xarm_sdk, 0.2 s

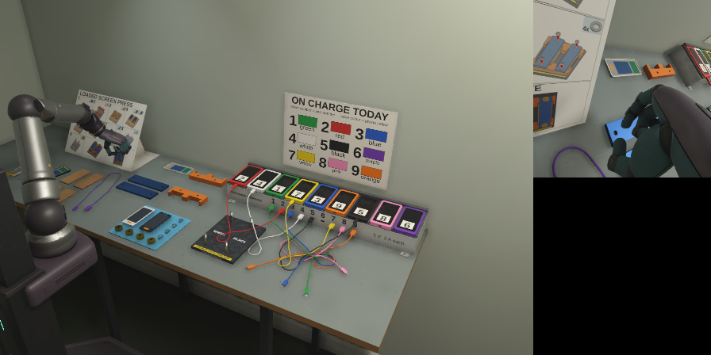R 587 244 920, 0 -1 -100, 69 -72 0, 6, tips 18 32 106, 18 62 108, 6 44 74, -10 40 66, -21 39 60. Base. Camera -612 -1147 1802, 76 43 -49, 49 -87 0
arm.set_servo_cartesian([587.3, 244.0, 920.1, 179.8, 0.2, 43.7])
arm.set_gripper_position(53)
arm.move_thumb(18.0, 32.0, 106.4)
arm.move_index(17.9, 62.3, 107.9)
arm.move_middle(6.5, 43.7, 74.4)
arm.move_ring(-9.6, 39.9, 66.1)
arm.move_little(-21.1, 39.5, 59.5)
base.move(0.0, 0.0, 0.0)

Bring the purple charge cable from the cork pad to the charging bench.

arm.set_servo_cartesian([590.1, 257.5, 882.2, 179.8, -0.1, 44.9])
arm.set_gripper_position(55)
arm.move_thumb(17.9, 32.2, 106.3)
arm.move_index(17.4, 62.4, 108.1)
arm.move_middle(6.5, 43.1, 74.0)
arm.move_ring(-9.7, 40.6, 65.2)
arm.move_little(-20.6, 39.7, 58.8)
